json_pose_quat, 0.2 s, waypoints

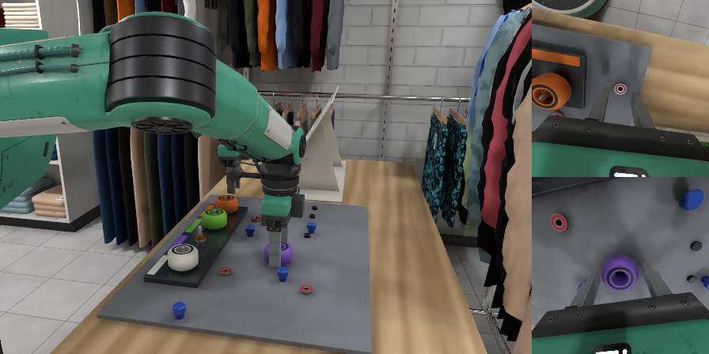R 604 -85 32, 0 0 -100, 30 95 0, 68. L 528 249 50, 0 0 -100, 30 95 0, 36. Base. Camera 503 -834 421, 10 95 -30, 100 -10 1
{"right": {"position": [0.604, -0.085, 0.032], "rotation": [0.001, 0.153, 0.988, 0.002], "gripper": 0.068}, "left": {"position": [0.528, 0.249, 0.050], "rotation": [0.000, -0.151, -0.989, 0.000], "gripper": 0.036}, "base": [0.000, 0.000, 0.000]}

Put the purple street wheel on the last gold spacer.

{"right": {"position": [0.604, -0.085, 0.033], "rotation": [0.000, 0.151, 0.989, 0.003], "gripper": 0.028}, "left": {"position": [0.529, 0.249, 0.050], "rotation": [0.000, -0.150, -0.989, -0.001]}}
